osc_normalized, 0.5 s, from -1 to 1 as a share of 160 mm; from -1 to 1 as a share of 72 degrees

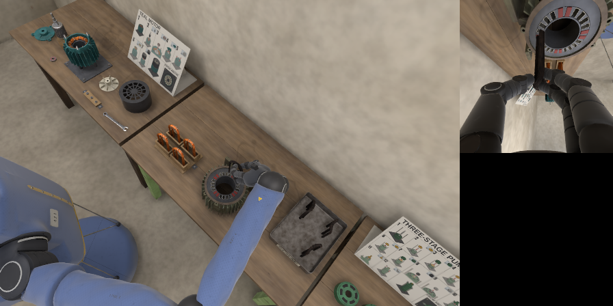R 875 -176 258, -8 68 -73, -99 -13 -1, 7, tips 0 -15 176, 15 15 178, -15 15 178. Base. Camera 516 -569 1360, 28 38 -88, 88 -46 8

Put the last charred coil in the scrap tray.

[0.197, -0.581, 0.073, 0.001, 0.001, -0.233, 1.00, 0.000, 0.000, 0.000, 0.000, 0.000, 0.000, 0.000, 0.000, 0.000, 0.000, 0.000, 0.000]
